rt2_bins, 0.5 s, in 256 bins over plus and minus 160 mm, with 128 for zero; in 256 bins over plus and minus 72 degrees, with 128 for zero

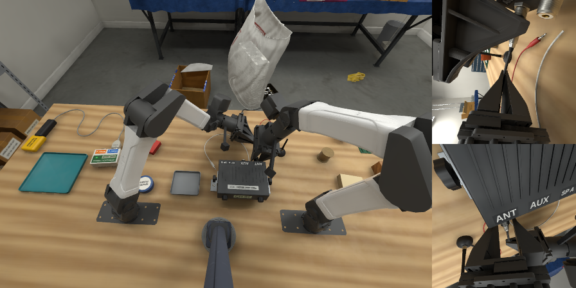R 252 -124 55, 14 31 -94, 0 95 31, 28. L 330 -124 54, -17 -94 -29, -3 29 -96, 4. Camera -88 4 634, 57 3 -82, 5 -100 0

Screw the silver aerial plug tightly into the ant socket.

0 127 128 128 148 130 129 209 128 128 128 128 128 128 249
